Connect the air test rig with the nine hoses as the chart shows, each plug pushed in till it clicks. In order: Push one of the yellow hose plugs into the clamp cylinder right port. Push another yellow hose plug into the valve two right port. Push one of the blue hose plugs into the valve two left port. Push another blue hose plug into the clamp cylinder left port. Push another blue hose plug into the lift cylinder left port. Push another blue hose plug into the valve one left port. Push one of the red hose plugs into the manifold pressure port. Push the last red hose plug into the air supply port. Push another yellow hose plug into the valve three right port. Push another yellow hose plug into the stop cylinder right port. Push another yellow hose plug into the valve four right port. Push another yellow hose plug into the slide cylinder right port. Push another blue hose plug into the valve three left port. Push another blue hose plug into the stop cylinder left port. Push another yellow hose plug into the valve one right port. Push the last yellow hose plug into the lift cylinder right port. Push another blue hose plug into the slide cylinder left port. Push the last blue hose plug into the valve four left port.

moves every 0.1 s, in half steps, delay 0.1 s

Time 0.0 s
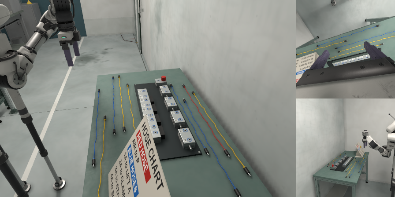C533 R418579455500600500492500600110e370551525

hold
R500494500
R500482500e500482500
R500466500e500464500
R500452500e500454500
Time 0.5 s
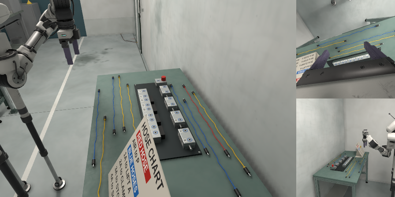C533 R418576455500600500492500600110e370550525

R500448500e500454498
R500452500e500456498
R500460500e500460500
R500470500e500464502
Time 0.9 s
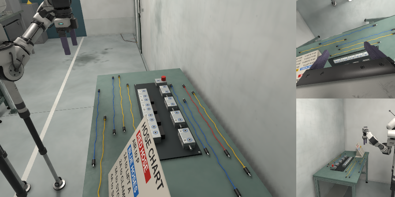C533 R418565455500600500492500600110e370540524

R500484500e499476504
hold
hold
hold
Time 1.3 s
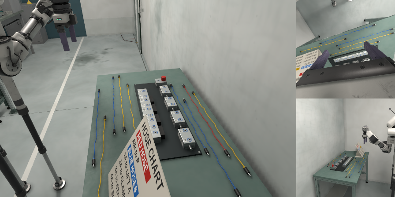C533 R418563455500600500492500600110e370535525

hold
R521532532501484494460
R542564564504466489460
R549576579505458485460
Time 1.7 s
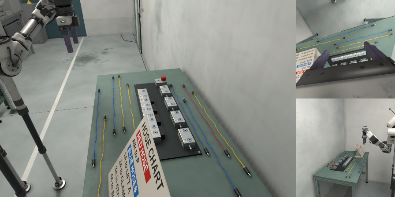C533 R421567460502600501484500599110e368536526

R549574579507456483500e455522527
R549574579509454483460e460514520
R551574582509452483460e473520518
R551574582509452483460e492544523
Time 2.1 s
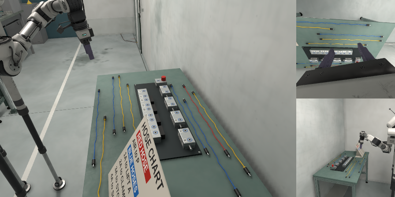C533 R431583477512599509452498588070e360541532

R549574581511452484460e501546520
R549576581513450484460
R547574583515450486464
R547572583516450489500
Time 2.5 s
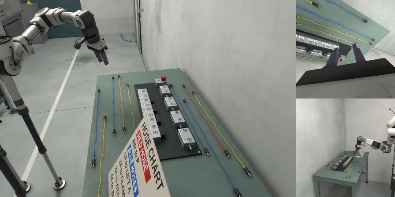C533 R441600495517596522424498565036e359549536

R547574583516452489500
R547574583518452491500
R545574583518450491500
R545572583518450491500
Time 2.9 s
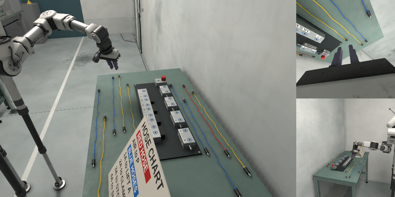C533 R451616513512591539406498533021e365552535

R543574582517452493500
R543574580519454495500
R540576576517458497500
R531574558513468498500
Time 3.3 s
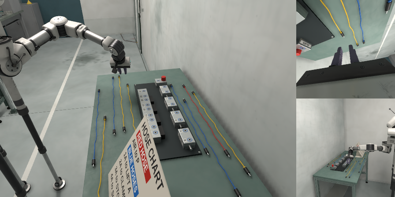C533 R459632530499585553400499499021e377559533

R520570538508480499500
R511544518
R505514505502498498500
hold
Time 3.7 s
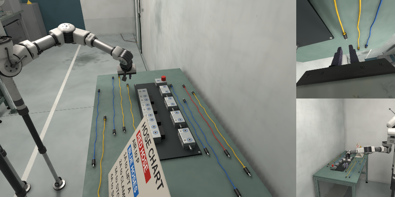C533 R463644538492582556401500486021e385568530

R500498500500500500500
R500500500
R500506500
R495528503500498500500
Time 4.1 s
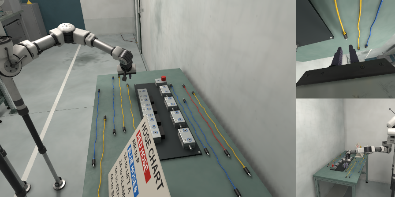C533 R463644538492582557401500486021e386568530

R493550507500496500500
R495556505500496500500
R498548502500496500500
R498536500
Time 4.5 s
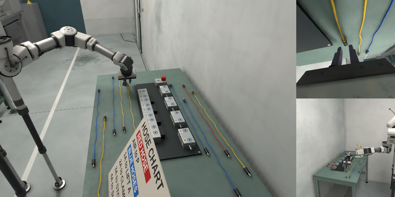C533 R462654539490582556401500483021e386573530

R500524500
R500512500
R500504500
hold
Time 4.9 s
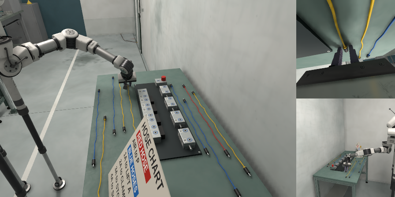C533 R462658539490582556402500482021e387576529

R500500500500500500478
hold
hold
hold
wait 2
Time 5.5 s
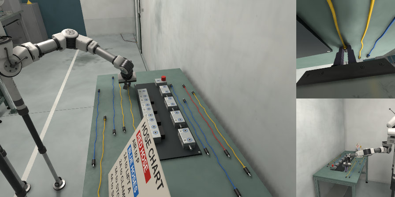C533 R462658539490582556402500482012e387576529

R503468492496498499500
R509434485489492496500
R516414478475480490500
R525412474464468488500
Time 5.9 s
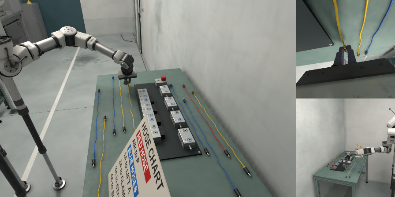C533 R463649537490585551402501478012e387573530

R533414471458464485500
R538420468459464481500
R546434465459464477500
R557450463462464473500
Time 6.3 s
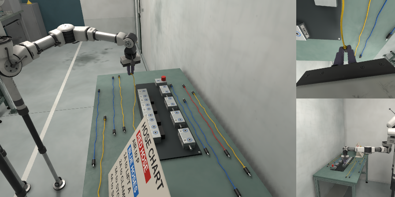C533 R470631530493598521412503452012e386569530

R568470459465464468500
R574484456468464464500
R581492455468464460500
R585494454470464460500
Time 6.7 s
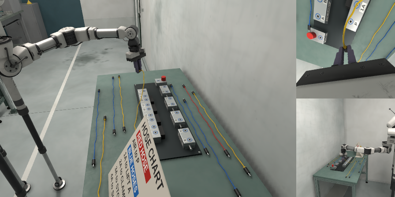C533 R485625521515599496430507429012e387572529

R585496454470464460500
R585496454471464458500
R585496456471464458500
R582496457471464458500
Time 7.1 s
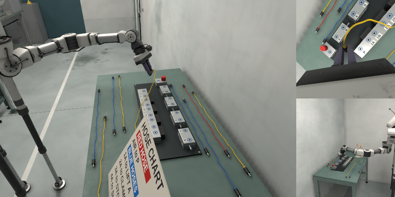C533 R504624512545588483454507412012e388580529

R582504459475464457500
R579518463479464456500e504560490
R566538469485466459500e504570487
R551556476490472464500e503570484
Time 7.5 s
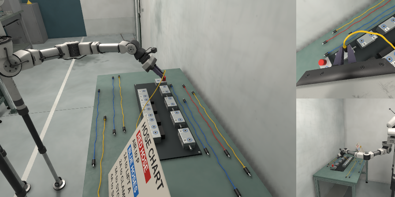C533 R521626504573567486481501402012e389591528

R529560483496484477500
R510554491
R500534498
hold
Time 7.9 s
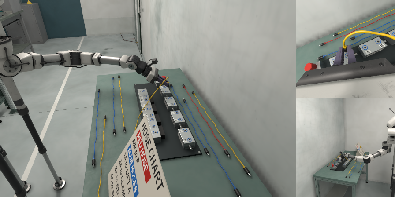C533 R526638501583556492491500400012e390603525

hold
R498502500
hold
hold
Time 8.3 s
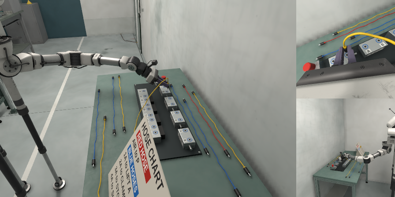C533 R526639501583556492491500400012e389604525

hold
hold
R498506502
R495512503
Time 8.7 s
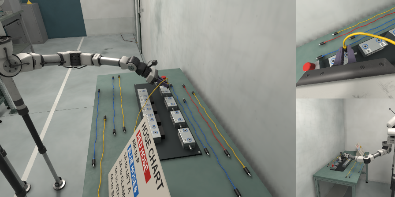C533 R526639501583556492491500400012e389604525

R495514503
R497514504
R500514502
R500514500
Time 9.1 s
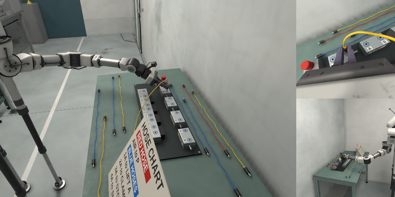C533 R525642502583556492491500400012e388605525

R500514498
R500514500
hold
hold
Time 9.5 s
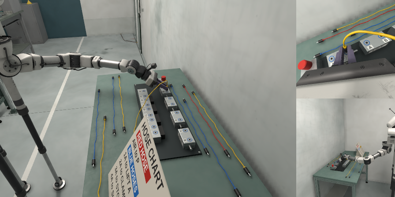C533 R525644502583555492490500400012e388607524

hold
hold
hold
R500516500
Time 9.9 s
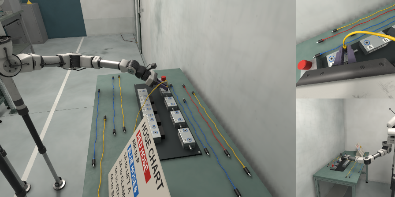C533 R525644502583555492490500400012e388607524

R500524500
R500528500
R502532500
hold
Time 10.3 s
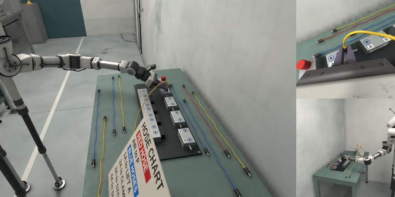C533 R525645502584554492490500400012e388608524

R502526500
R500510500
R500498500
R500496500
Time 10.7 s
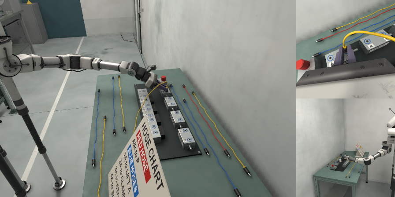C533 R525646502583555492490500400012e388609524

hold
hold
R500496500500500500510
hold
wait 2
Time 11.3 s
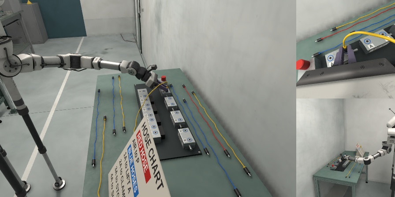C533 R525646502582556492491500400012e388608524

hold
hold
R494494501
R481480503
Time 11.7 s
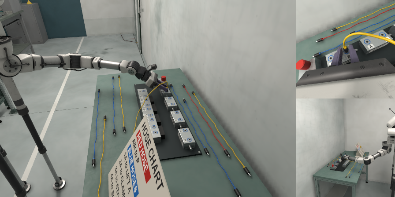C533 R525645502583556492490500400022e388607524

R473470504
R471466503
R477474502
hold
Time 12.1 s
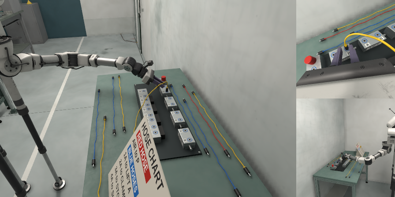C533 R519639503583556492491500400022e384606528

hold
hold
hold
Re501480506
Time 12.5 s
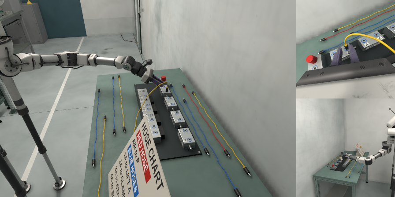C533 R519638503583556492491500400022e383606528

R500500498e504454511
Re508436512
Re507434509
R498502500e509434506
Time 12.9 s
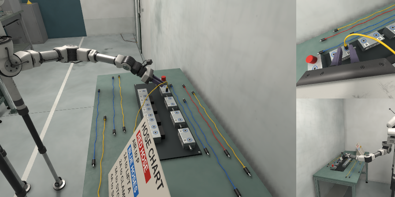C533 R519638503583556492491500400022e384597530

R498502498e510436502
Re511448498
hold
hold
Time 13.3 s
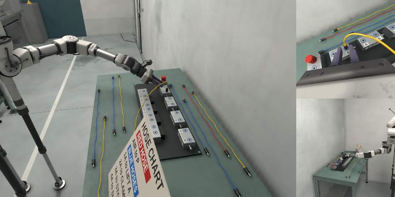C533 R519638502583555492491500400022e386585531

hold
hold
hold
R476480500500498502500
R456458495499494506500
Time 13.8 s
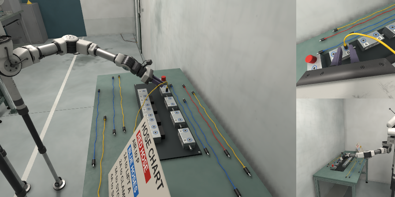C533 R519638503583556492491500400022e386584530

R456432474499480516500e491442505
R468418450497466528500
R475420431494458535500
R473432422492456537500
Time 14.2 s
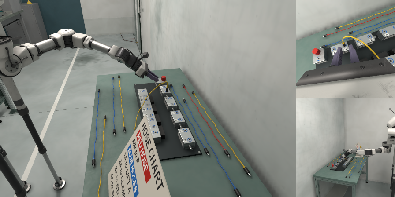C533 R511625498576564503505498400022e384573531

R468452411484456536500
R468474403478456535500
R469492395474456532500
R468500389471456529500
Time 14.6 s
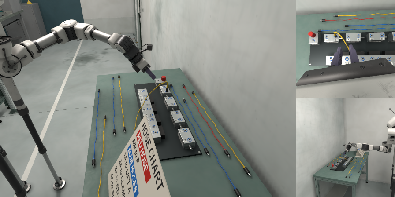C533 R504615480554583515538492408022e397561519

R466504389469456529500
R466504389469456529500
R466504389471456529500
R466502389471456529500
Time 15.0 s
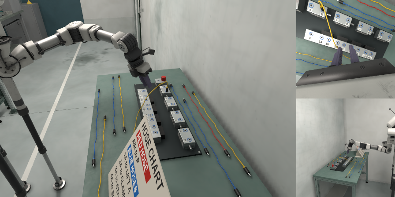C533 R498615456531595509568485428022e409561506

R469502387469456529500
R469502387469456529500
R468504389469456529500
R470508391469456527500
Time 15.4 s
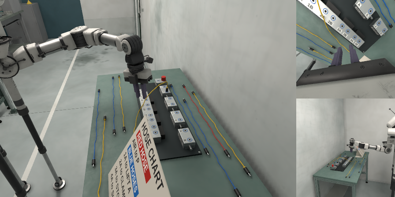C533 R491615431509599494590489458022e418565494

R474528400466458521500
R479550407465458514500
R485576420464456508500
R489594431463456504500
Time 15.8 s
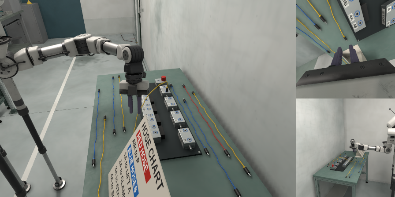C533 R485621409500596471600498491022e421573489

R494600450469466501500
R496590467480476499500
R499554484488488498500
R501520496
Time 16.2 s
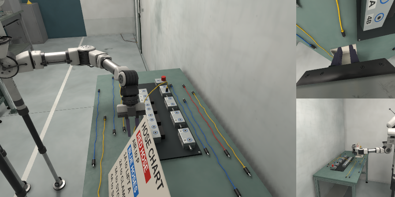C533 R484641397508588452599500517022e419589493

R500502500
hold
R500504500
R500528502500502500500
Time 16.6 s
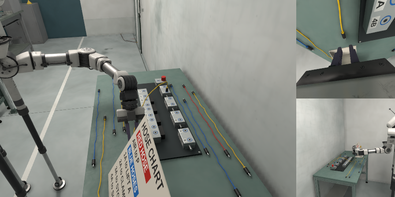C533 R484644397509586451598500519022e419591494

R498554502
R498562500500502500500
R500554500500502500500
R500540500
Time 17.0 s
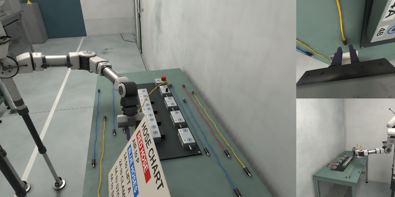C533 R483653397509586450598500517022e419595493

R500526502
R500512502
hold
R500502500
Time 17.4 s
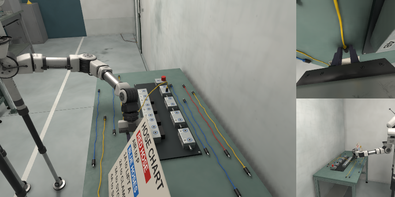C533 R483659397508586450599500517022e418598492

R500502500500500500478
hold
hold
hold
hold
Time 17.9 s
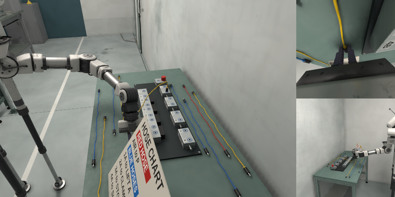C533 R483659397509586450599500517013e418598493

hold
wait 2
R499472506504502501500
R497438516510506500500
R500408524524512500500
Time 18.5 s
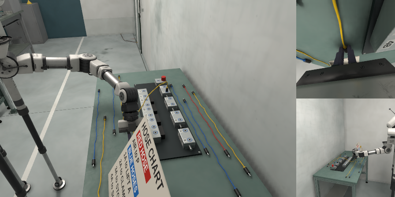C533 R483657398508587451599500516013e418597493

R501394529536518500500
R503388529544520501500
R503388531548522502500
R506392538549522500500
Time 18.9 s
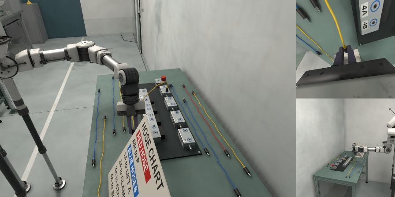C533 R484636404504596472600498505013e422578488

R508404546547524498500
R514424561548524494500
R519442576550522492500
R525462592550522490500
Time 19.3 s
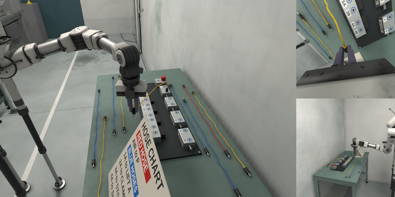C533 R485615414503600506599497487013e423559477

R529480602551524486500
R532492611549526484500
R532498609549524484500
R530516596547524484500e490490521
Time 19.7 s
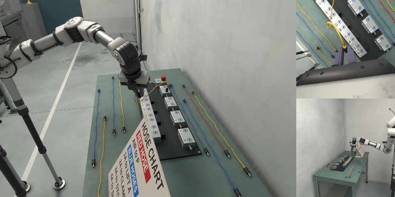C533 R491610435516590540595497468013e420550477

R527538582546524481500e497502518
R522566563544524479500
R519584546541522476500
R513592531534518479500
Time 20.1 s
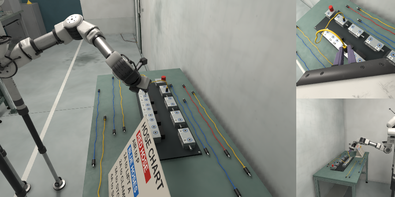C533 R497617453536569563588499452013e419550481

R511588520527516484500
R504574511
R501556504505504497500
R500530500
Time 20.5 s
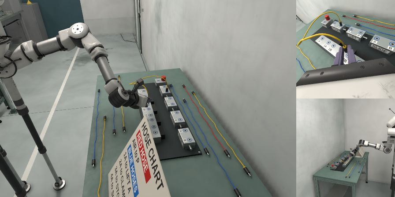C533 R499635458550550571582500442013e423559478

hold
hold
hold
R500500500
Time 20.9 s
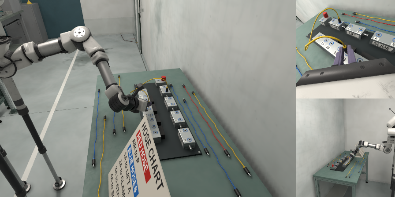C533 R499639458551550570581500442013e423562478

hold
hold
hold
R500506500
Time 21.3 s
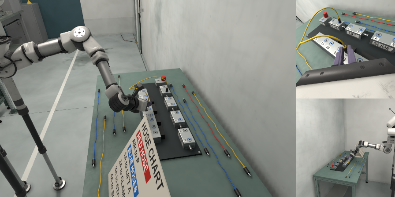C533 R499639458551550570581500442013e423562478

R502512502
R502514502
R500512500
R498512498
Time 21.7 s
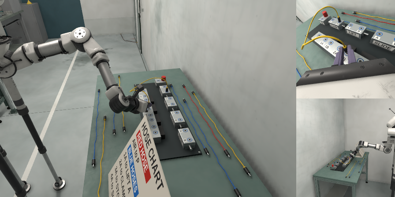C533 R499641459550550571581500442013e424563478

R500514500
hold
R500508500
hold
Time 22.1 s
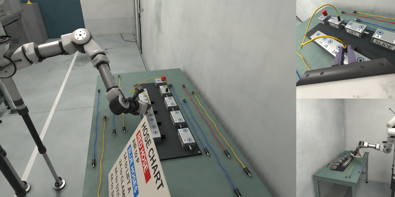C533 R499643459551549571581500442013e424564477

hold
R500516500
R500524500
R500526500
R500530500
